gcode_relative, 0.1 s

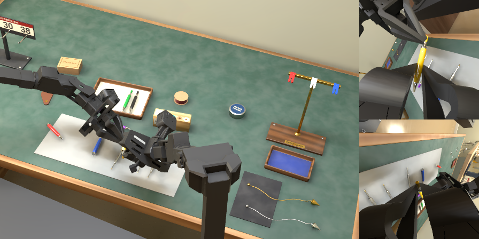R 352 -128 93, 21 73 -65, -27 68 68, 5. L 399 -90 84, -17 -87 -47, -29 50 -82, 9. Camera -502 -581 1220, 66 24 -72, 40 -91 6

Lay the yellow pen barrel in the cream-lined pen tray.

T1 G91 G1 X0.6 Y0.0 Z0.1 A0.1 B0.1 C-0.2 S17.4
T2 G91 G1 X-2.0 Y-1.4 Z0.1 A0.0 B0.0 C-0.2 S5.3
